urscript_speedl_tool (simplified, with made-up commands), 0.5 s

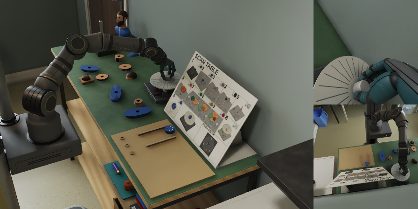R 47 953 1646, 1 100 -1, 76 0 65, 20, tips 12 23 104, 20 54 105, 5 56 105. Base. Camera 1037, 0 56 83, 100 0 0

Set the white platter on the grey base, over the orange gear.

speedl(in_tool([0.000, 0.000, 0.005, -0.01, 0.01, -0.21]), a=5)
rq_move(239)
set_thumb([0.000, 0.000, 0.000])
set_index([0.000, 0.000, 0.000])
set_middle([0.000, 0.000, 0.000])
set_base([0.000, 0.000, 0.000])
